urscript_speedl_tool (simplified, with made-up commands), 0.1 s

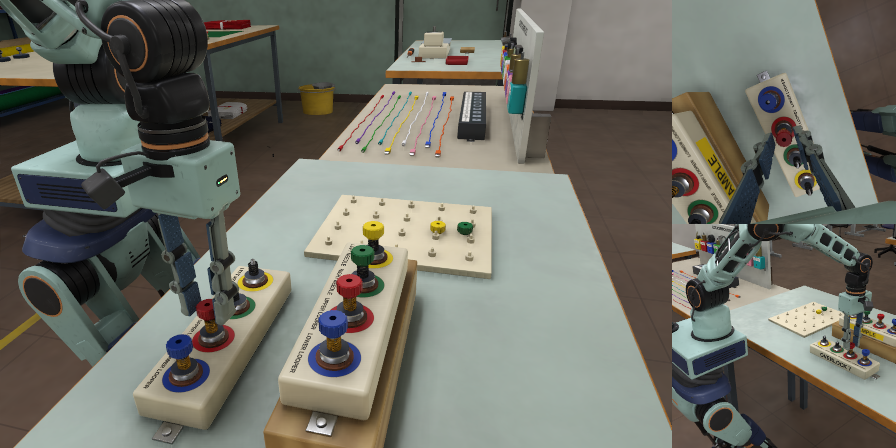R -160 323 453, 0 100 0, -92 0 39, 34. Base. Camera 1277, -2 46 89, 100 3 0

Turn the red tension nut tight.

speedl(in_tool([0.008, -0.003, -0.001, 0.00, 0.00, -2.05]), a=5)
rq_move(192)
set_base([0.000, 0.000, 0.00])
